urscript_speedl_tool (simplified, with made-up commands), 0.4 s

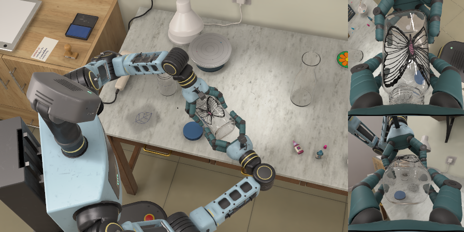R 35 1310 756, -54 0 84, 84 -3 54, 84, tips 19 -49 131, 19 51 131, -19 51 131, -19 -51 131. L 2 1310 811, 45 83 -33, -82 24 -52, 78, tips 19 47 131, 19 -48 131, -19 -45 131, -19 50 131. Camera 1501, -8 85 52, 100 9 0

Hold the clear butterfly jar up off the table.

right: speedl(in_tool([0.000, 0.000, 0.000, 0.00, 0.00, 0.00]), a=5)
right: rq_move(124)
right: set_thumb([0.000, 0.100, -0.023])
right: set_index([0.000, -0.143, -0.045])
right: set_middle([0.000, -0.144, -0.043])
right: set_ring([0.000, 0.146, -0.045])
left: speedl(in_tool([0.000, 0.002, -0.001, 0.00, 0.00, 0.00]), a=5)
left: rq_move(94)
left: set_thumb([0.001, 0.095, 0.017])
left: set_index([0.000, -0.140, 0.038])
left: set_middle([0.000, -0.131, 0.034])
left: set_ring([0.000, 0.144, 0.038])
